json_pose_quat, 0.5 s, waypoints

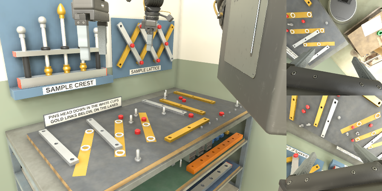R 376 -580 356, 7 -10 -99, -4 99 -10, 110. L 455 -54 377, 0 0 -100, 0 100 0, 110. Camera 265 456 433, 13 -95 -30, -99 -14 1
{"right": {"position": [0.376, -0.580, 0.356], "rotation": [0.035, -0.024, 0.998, -0.050], "gripper": 0.110}, "left": {"position": [0.455, -0.054, 0.377], "rotation": [0.001, 0.000, -1.000, 0.000], "gripper": 0.110}}

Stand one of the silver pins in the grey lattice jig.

{"right": {"position": [0.249, -0.716, 0.385], "rotation": [0.057, -0.049, 0.993, -0.096]}, "left": {"position": [0.454, -0.055, 0.377], "rotation": [0.000, 0.001, -1.000, 0.000]}}
